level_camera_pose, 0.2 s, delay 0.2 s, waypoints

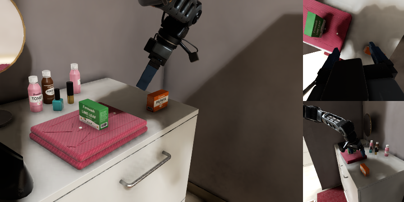R -5 230 722, -43 90 4, 11 1 99, 94. Camera 1139, 2 38 92, 100 -6 0
R499558431457590504511501599094

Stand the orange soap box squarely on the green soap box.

R509560441460590517540500592094
